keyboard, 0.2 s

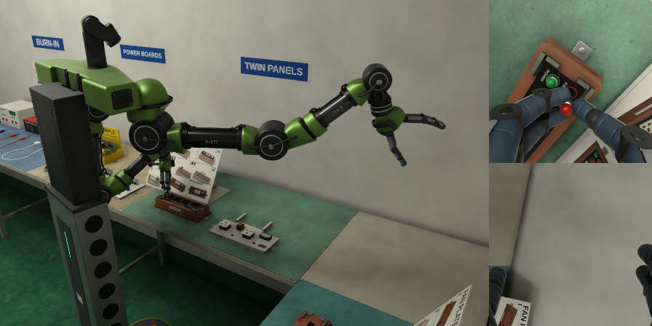R 498 464 1160, 81 58 -11, 58 -81 -8, 126, tips 0 -75 146, 12 73 146, -12 74 147. L -388 924 1824, -1 100 -9, 8 9 99, 2, tips 0 9 146, 12 -9 147, -12 -10 147. Base. Camera 1831, -1 41 91, 100 2 0

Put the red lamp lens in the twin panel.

L> f4 w1 l1 x2
